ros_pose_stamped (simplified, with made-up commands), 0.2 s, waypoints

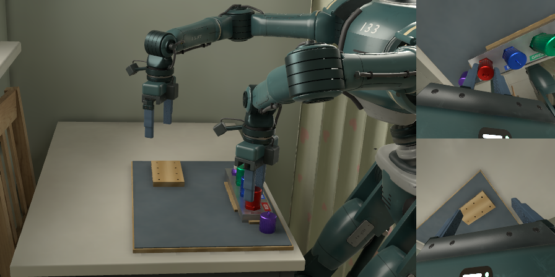R 538 -196 119, 0 0 -100, -43 -90 0, 110. L 346 94 66, 0 0 -100, -62 -78 0, 33. Base. Camera 625 1305 622, -13 -93 -33, -99 12 5
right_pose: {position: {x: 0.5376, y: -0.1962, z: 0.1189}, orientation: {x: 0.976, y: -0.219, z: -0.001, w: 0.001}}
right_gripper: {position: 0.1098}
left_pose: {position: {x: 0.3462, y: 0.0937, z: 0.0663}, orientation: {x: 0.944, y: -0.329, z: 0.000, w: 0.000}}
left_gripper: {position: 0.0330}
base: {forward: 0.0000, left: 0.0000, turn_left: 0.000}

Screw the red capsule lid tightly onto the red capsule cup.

right_pose: {position: {x: 0.5370, y: -0.1958, z: 0.1179}, orientation: {x: 0.975, y: -0.220, z: 0.000, w: 0.002}}
left_pose: {position: {x: 0.3462, y: 0.0937, z: 0.0657}, orientation: {x: 0.914, y: -0.407, z: 0.000, w: 0.000}}
left_gripper: {position: 0.0155}
base: {forward: -0.0007, left: -0.0001, turn_left: 0.000}
